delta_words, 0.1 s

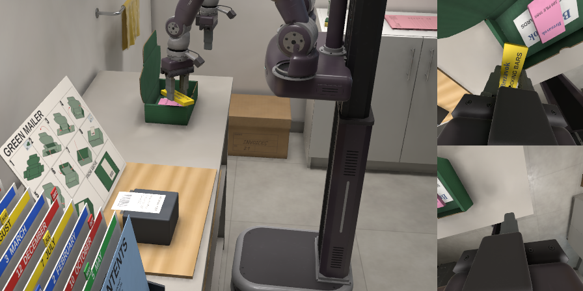R -22 733 2111, -1 100 0, 20 0 98, 0. L -115 768 1743, -3 100 -3, 77 4 64, 40. Base. Camera 881, 1 48 88, 100 -2 0

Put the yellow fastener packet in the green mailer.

R right 0 L right 1 down 2 away 50 cw 19 close 4 B500500500
